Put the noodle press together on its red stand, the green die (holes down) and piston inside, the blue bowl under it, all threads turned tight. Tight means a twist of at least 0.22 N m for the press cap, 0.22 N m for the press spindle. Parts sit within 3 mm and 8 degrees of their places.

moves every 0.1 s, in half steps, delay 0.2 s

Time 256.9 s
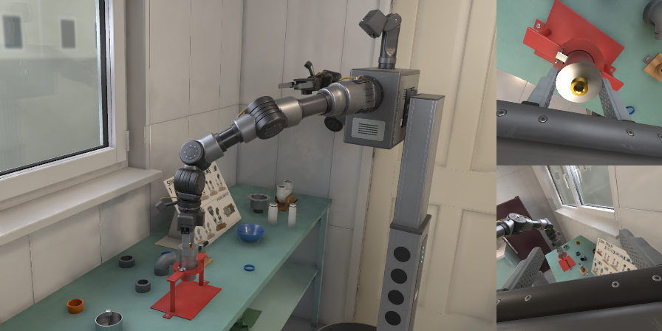C514 R543536753423507436437509577110e612579830 L459648579500600500509500600058e513546596

L500500500500498500512
hold
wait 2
L502482500
L502450500
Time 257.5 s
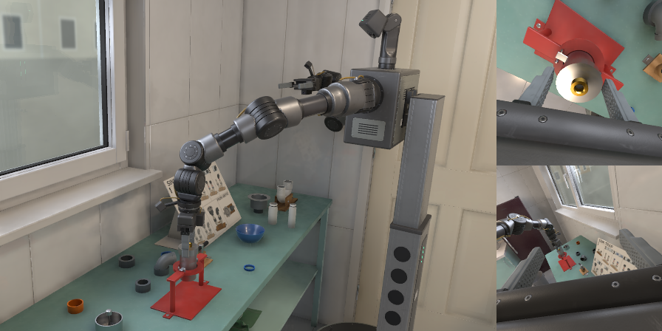C514 R543536753423507436437509577110e612579830 L459648579500600500508500600070e513547597

L491432507497496506500
L475438519494488513500
L462456531493478521500
L455470539493474527500
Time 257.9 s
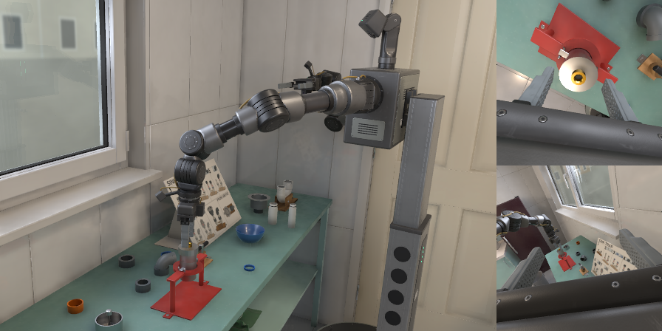C514 R543536753423507436437509577110e612579830 L457637580495600498505502600070e515539591

L452480546494474530470
L455484549496474530500
L461488552498472530500
L469492555500472532500
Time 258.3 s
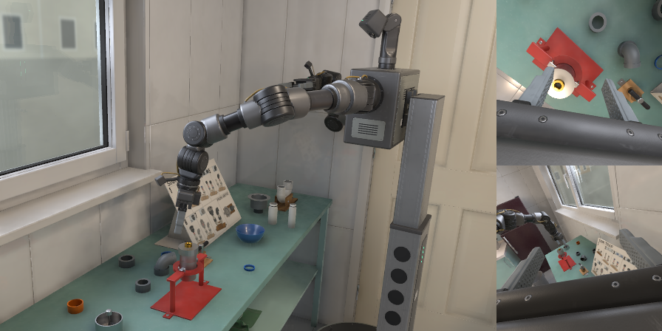C514 R543536753423507436437509577110e612579830 L447632590475596491483505598059e518536588

L474498559504474533500
L482504562508476531500
L494514566511474528500
L503522569515472526500
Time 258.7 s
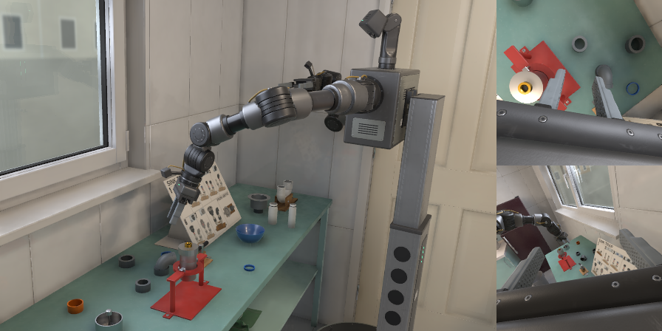C514 R543536753423507436437509577110e612579830 L443632601457590487465497594040e519537586

L513532572518472518500
L523540571521472509500
L530544568523472497500
L533546561524470487500
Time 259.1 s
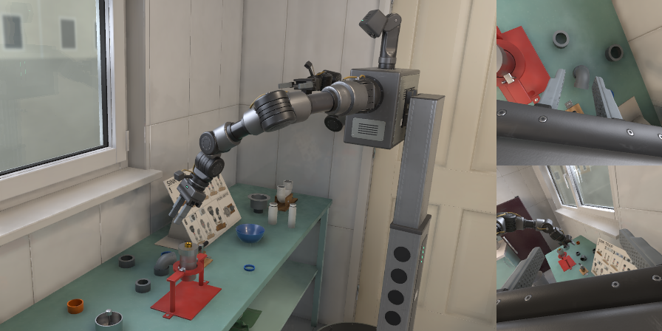C514 R543536753423507436437509577110e612579830 L446639615451586489448481584040e518541588

L535546557523472481500
L536544551519474476500
L538544549517474474500
L536542547516474472500
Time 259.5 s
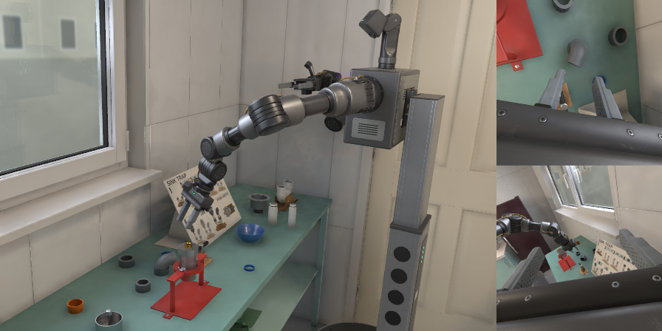C514 R543536753423507436437509577110e612579830 L452647625462592493433478571040e514545595

L539544545514472471500
L539544543510472471500
L537544541508474471500
L535540541507476473500
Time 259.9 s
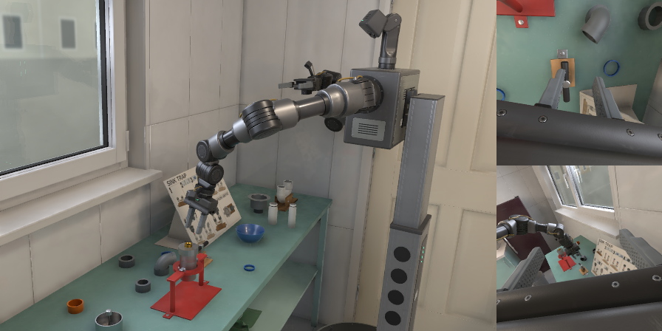C514 R543536753423507436437509577110e612579830 L460657635484599497416488553040e509550604

L530534534507478477500
L525526525504482482500
L514514516502490488500
L507506505501496494500
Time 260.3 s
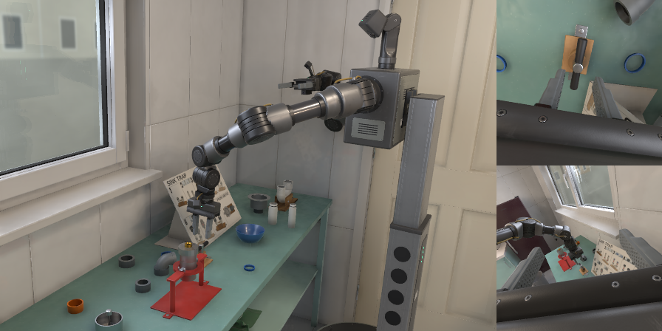C514 R543536753423507436437509577110e612579830 L465663642499600500408499540040e506556613

hold
hold
hold
L493520491500502502491
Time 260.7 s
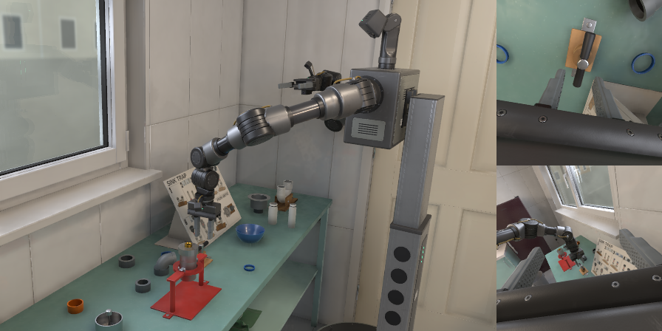C514 R543536753423507436437509577110e612579830 L466664642500600500408500539040e506557615

L488540484
L490552485
L493546493
L498528498
L500512500
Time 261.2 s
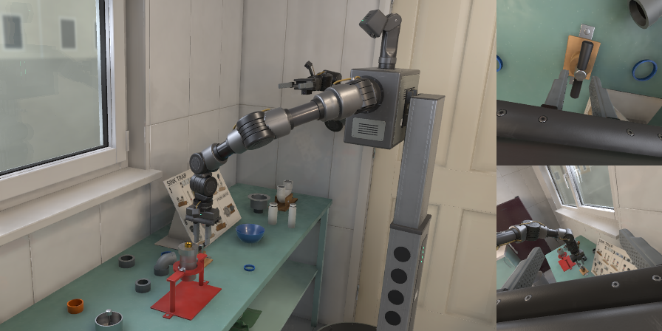C514 R543536753423507436437509577110e612579830 L464671640500600500408500540031e506563619

hold
L500498500500500500468
hold
L500500500
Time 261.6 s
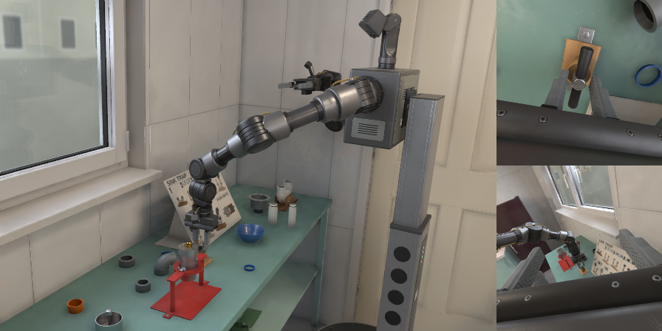C514 R543536753423507436437509577110e612579830 L464674639500600500408500540031e507564619

hold
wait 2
L500482500
L500464500
L500444500e495456473
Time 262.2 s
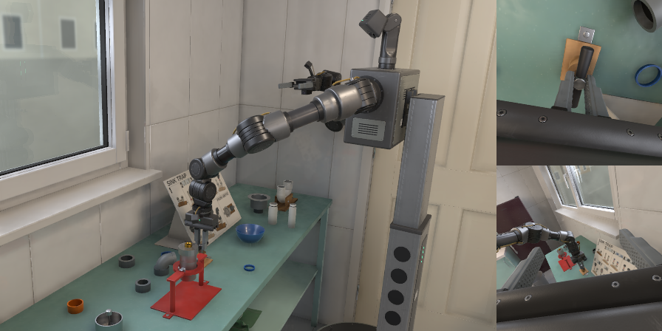C514 R543536753423507436437509577110e612579830 L464673639500600500408500540016e507563619

L502436498
L501430480500506500500
L497434457500514500500
L497436431500520500500
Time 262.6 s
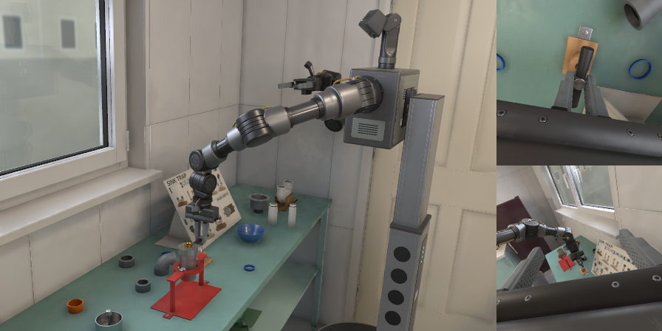C514 R543536753423507436437509577110e612579830 L464663639499600500408499540016e506554612

L494438417500524498500
L493436408500526500500
L491438410500526500500
L491438410500526500500
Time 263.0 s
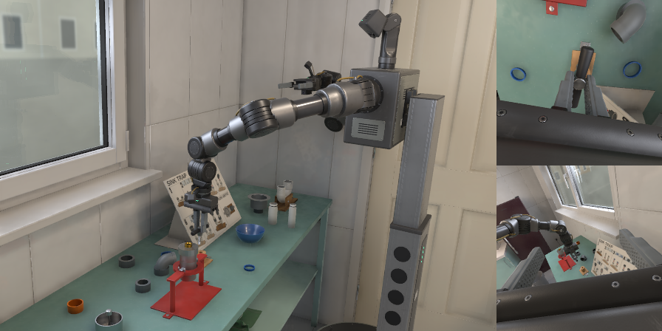C514 R543536753423507436437509577110e612580830 L463648623500600500416499555016e510546601

L489438410500526498500
L490438408498526500500
L487440410498524500500
L489444416500522500500
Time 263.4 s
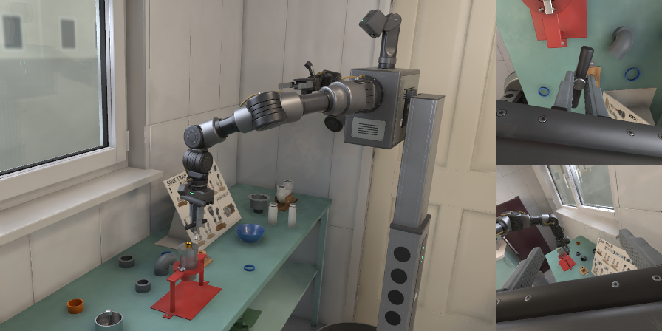C514 R543536753423507436437509577110e612580830 L461638607500600501426500567016e515539593

L488448424500522500500
L491458440500518500500
L493470459498512500500
L497484479498506500500
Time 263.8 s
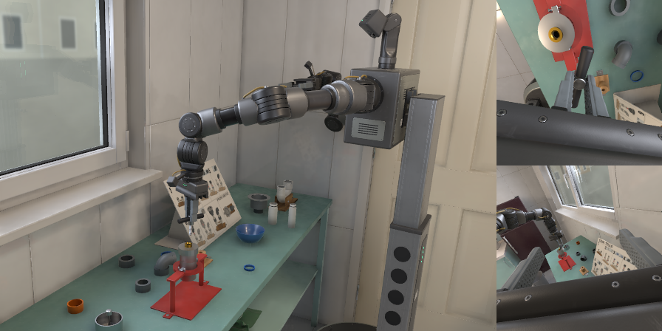C514 R543536753423507436437509577110e612579830 L459627591500600501438499578016e516535590

hold
hold
L500500500
hold
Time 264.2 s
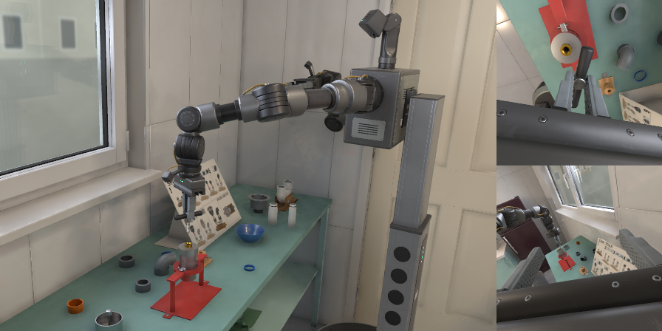C514 R543536753423507436437509577110e612579830 L458624587500600500441500581016e516535590

hold
L505502478
L508508457
L508518453
L506524469
L502524486
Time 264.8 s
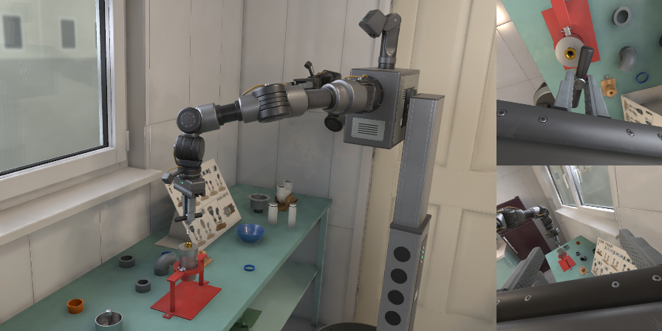C514 R543536753423507436437509577110e612579830 L459625582500600500441500581016e516536590

L501522496
L500520502
L502522502
L502524500
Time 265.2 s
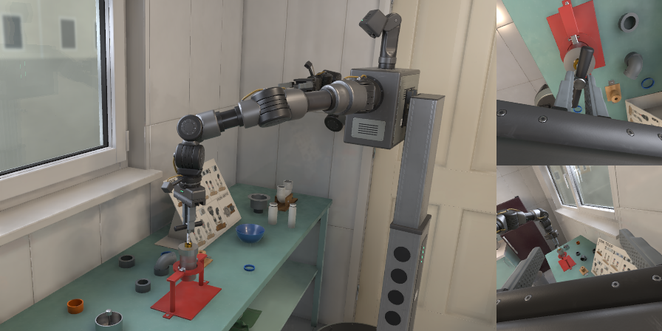C514 R543536753423507436437509577110e612579830 L460630579500600500441500581016e516538591

L500526500
L500516500
hold
hold
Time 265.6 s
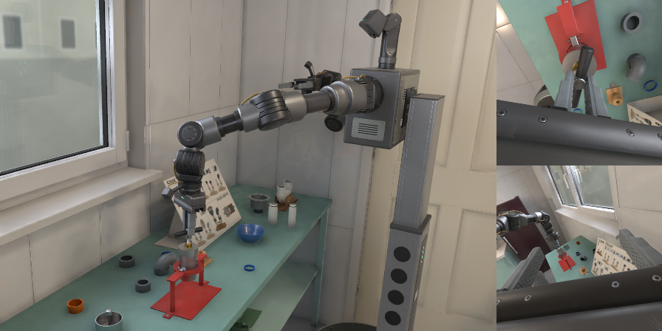C514 R543536753423507436437509577110e612579830 L460635579500600500441500581016e515541592

hold
hold
L500500500500522500500
L500502500500560500500
L500502500500592500500
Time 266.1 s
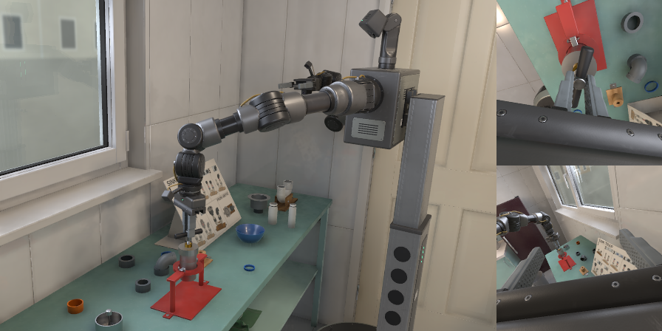C514 R543536753423507436437509577110e612579830 L460635579500600500444500583016e515541592

L500502500500604500500
L500502500500606500500
L500502500500604500500
L500502500500606500500
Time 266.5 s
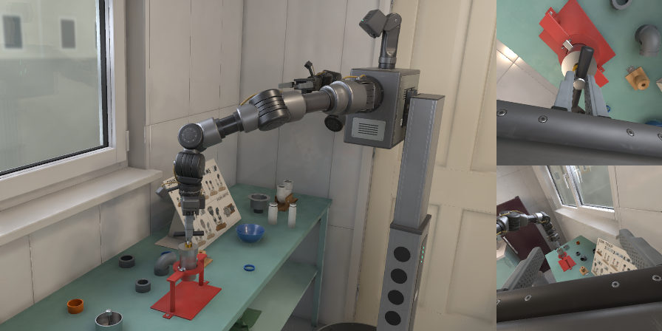C514 R543536753423507436437509577110e612579830 L460635579500600500498500600016e515539592

L500502500500606500500
L502502500500606500500
L502500500500604500500
L502500500500606500500
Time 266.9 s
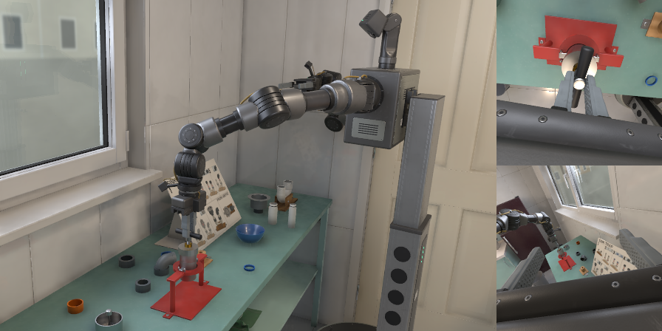C514 R543536753423507436437509577110e612579830 L460635579500600500565500576016e515537592

L500500500498606500500
L500500500498584500500
L500500500498544500500
hold
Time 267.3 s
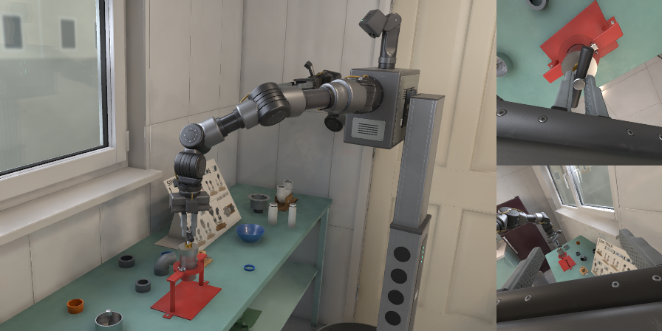C514 R543536753423507436437509577110e612579830 L460636579500600500599500515016e514535593

L500500500500502500500
hold
hold
L502500500500500500524
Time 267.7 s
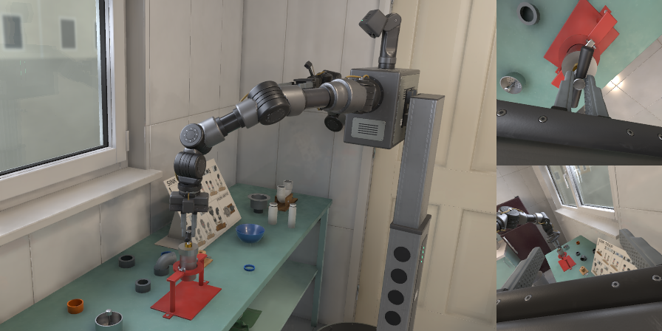C514 R543536753423507436437509577110e612579830 L460636579500600500600500503016e514535593

hold
hold
L500500502
hold
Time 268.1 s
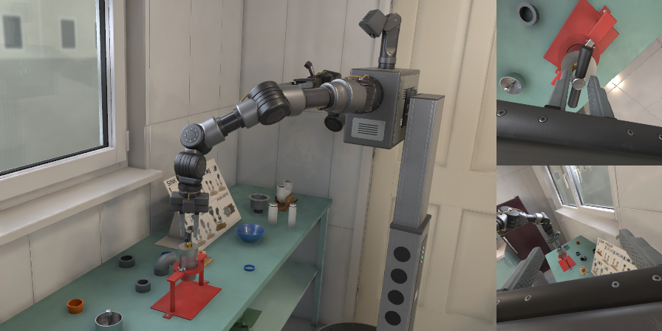C514 R543536753423507436437509577110e612579830 L460636579500600500600500503040e514535592

hold
L500496500
L500478500
L500462500500492500500e509490489
L500466500500454500500e509508489
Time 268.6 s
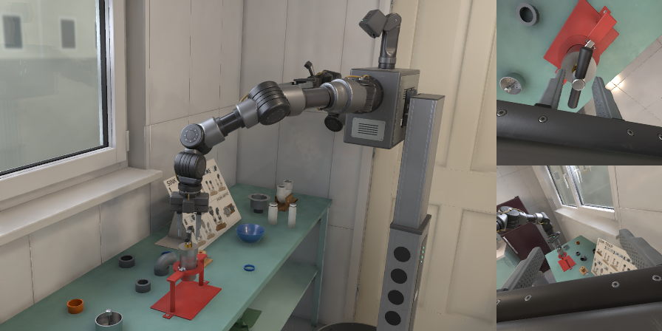C514 R543536753423507436437509577110e612579830 L460635579500600500600500503040e515534592

L502484498500410498500
L502498498500384498500
L500502500500378500500
L500502500500380500500
